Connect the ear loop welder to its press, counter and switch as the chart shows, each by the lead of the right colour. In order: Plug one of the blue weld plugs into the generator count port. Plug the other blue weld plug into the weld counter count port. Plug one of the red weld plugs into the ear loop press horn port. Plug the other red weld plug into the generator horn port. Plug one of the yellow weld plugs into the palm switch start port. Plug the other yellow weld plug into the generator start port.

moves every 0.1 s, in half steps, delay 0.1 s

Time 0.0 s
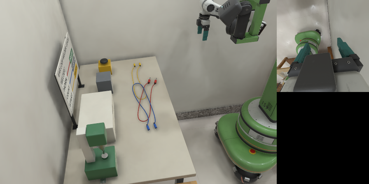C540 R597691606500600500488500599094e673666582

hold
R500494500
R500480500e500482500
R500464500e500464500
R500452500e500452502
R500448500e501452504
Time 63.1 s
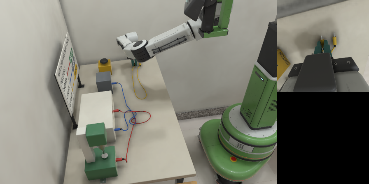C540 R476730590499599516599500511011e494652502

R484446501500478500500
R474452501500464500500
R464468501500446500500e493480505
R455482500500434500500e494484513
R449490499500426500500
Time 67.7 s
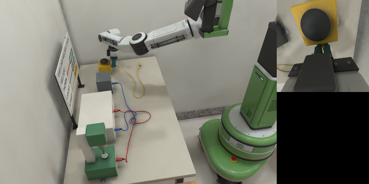C540 R440723577486599497488501599011e492646511

R500500500
R502500500
hold
hold
hold
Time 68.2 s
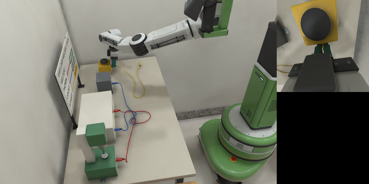C540 R440723577484599497488501599011e492647510

hold
R500500500
R498500500500500500512
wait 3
R500498500
hold
hold
R502492500500500500504
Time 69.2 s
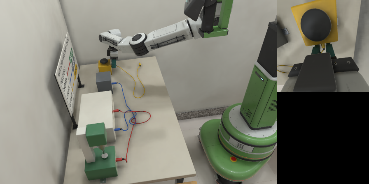C540 R440723577484599497488501599023e492647510

R504484501e495486495
R511474502500504500500
R519468505500512500500
R534470510500526500500
R545476514500542500500
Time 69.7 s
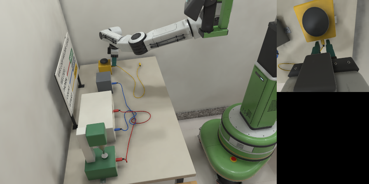C540 R442718578484599498492501600027e491644508

R558490518500558498500
R567500522500568498500e500502476
R574506525500574500500e502506477
R573506523500576500500e503506481
R575508523500576500500e503506485
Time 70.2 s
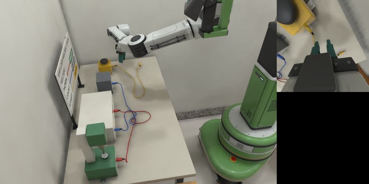C540 R457716583485599506543501590027e491644501

R576510525500576498500e502504491
R576510525502578498500e501506496
R573508523502576498500e502506500
R566506518500566500500e501502504
R556504516500556500500
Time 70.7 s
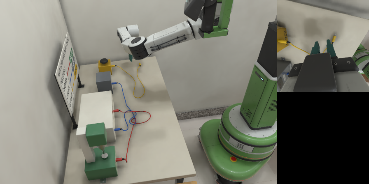C540 R477718589493599515591500542027e491646499

R541504511500540500500
R526502507502526500500
hold
R502500502500504498500
R500500500
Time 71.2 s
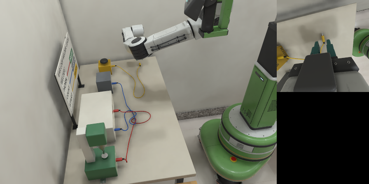C540 R486719591498599517599500510027e491647500

R500500500500500500500
hold
hold
hold
R502512500
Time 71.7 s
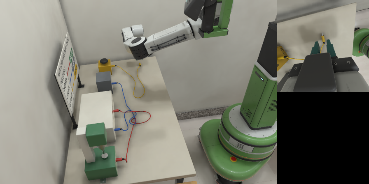C540 R486719591499599517600500510027e491647500

R502526500
R500544500
R500554500500498500500
R500550500e508518509
R500534500e505512507
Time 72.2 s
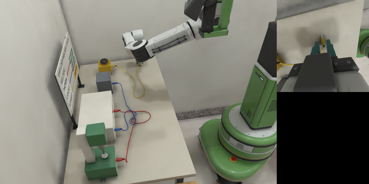C540 R486729591499599517599499511027e493651501

R498518500
R500510500
hold
R500502500500500500473
hold
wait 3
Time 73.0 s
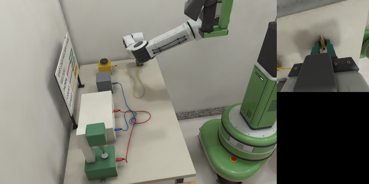C540 R486733592499599517599500511027e494653502

hold
hold
hold
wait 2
R502492500
R502480500
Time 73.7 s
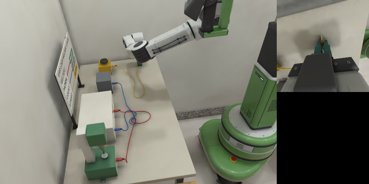C540 R486733591498599517599500511011e494653502

R499462494500498500500
R497450486500494500500
R492446467500486500500
R486452444500476500500e491472443
R480468414498464500500e499478419
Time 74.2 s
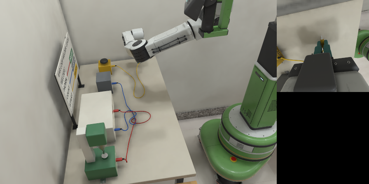C540 R485723588497599517599500516011e492649497

R474482393498456500500e512490400
R472492381500450500500e523498392
R471496375500446498500e531500391
R472496373498446498500e537498393
R470494373498448500500e544498398
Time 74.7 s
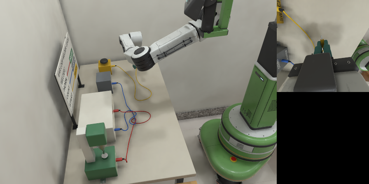C540 R479718561491599515585500553011e496647472

R470496373498448500500e549496403
R472496373500446500500e554496409
R472496373500446500500e557494414
R472496373498448500500e559494422
R472496373498448500500e558494430
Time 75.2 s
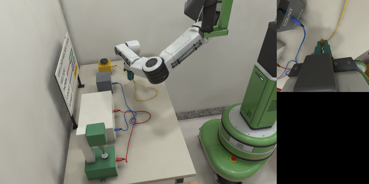C540 R471717528485599509550500587011e510646447

R472494373500446500500e559494436
R473496375500448500500e557494445
R472498381500450500500e551496456
R473508399498458500500
R475516421498468500500
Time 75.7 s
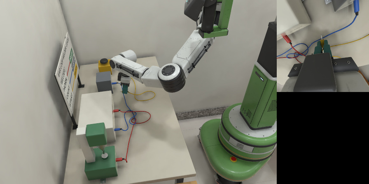C540 R464716495483599501505500600011e525644431

R479522451500480500500
R481524473500490500500
R486522488
R491516498
hold
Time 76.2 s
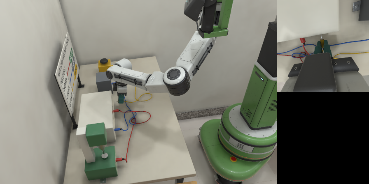C540 R458722482484599498488501599011e528647429

hold
hold
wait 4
R496500499
R492500499
R490500500
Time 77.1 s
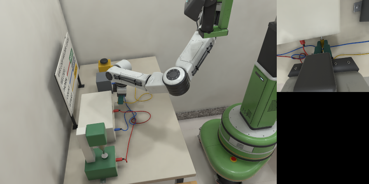C540 R458723482483599497488501599011e528648430

R487500498
R487500496
R487498498
R490498500
R492500499
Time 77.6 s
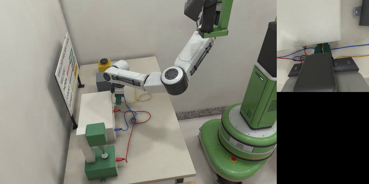C540 R455723482484599498488500599011e526648431

hold
hold
R489500498
R483500497
R479500498e487490506
R477500498e485492509
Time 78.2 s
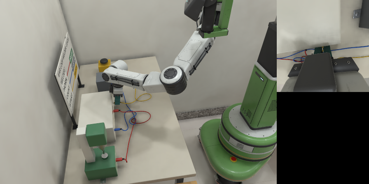C540 R453723482484599498488501599011e525648432

R479500498
R486500499
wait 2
R492500499
R498500500
R502500500
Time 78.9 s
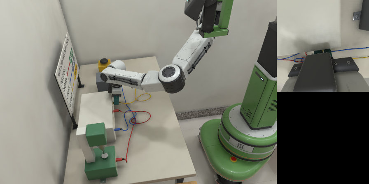C540 R452723482485599497488501599011e523647433

hold
R502500502
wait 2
R500498500
R500498500500500500512
R498498500
hold
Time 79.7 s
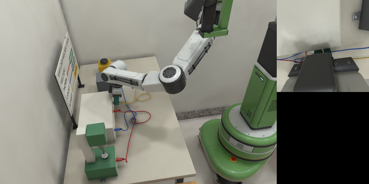C540 R452723482483599497488501599011e524647432

hold
hold
R500500500
hold
hold
R502492500500500500527
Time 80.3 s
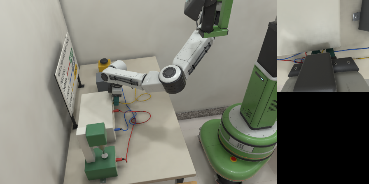C540 R452723482483599497488501599023e524647432

R506482501
R514466501
R525454504
R542442505e518468474
R558434508e525464469
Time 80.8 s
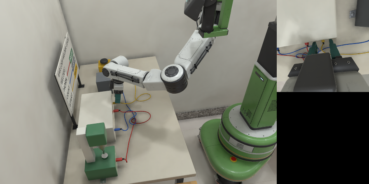C540 R455715482483599497488501599047e526644430

R575430511e534466465
R586432513e540470464
R583440511e535472471
R571450507e530474476
R550462507
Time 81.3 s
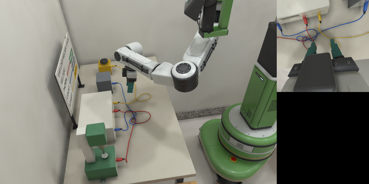C540 R475698485483598497488501599050e534636421

R533476504
R517490503
R506496501
hold
hold
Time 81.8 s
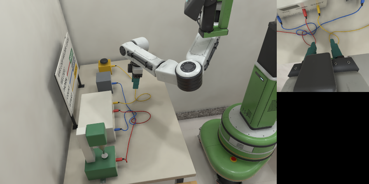C540 R481694485483599497488501599050e538633419

hold
hold
hold
hold
hold
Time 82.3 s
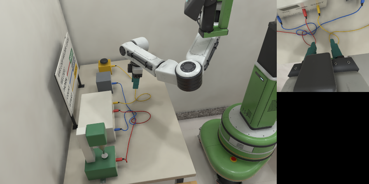C540 R481694485483599497488501599050e538633419

hold
hold
hold
hold
hold
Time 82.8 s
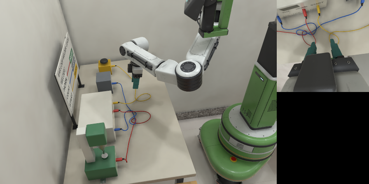C540 R481694485483599497488501599050e538633419

done
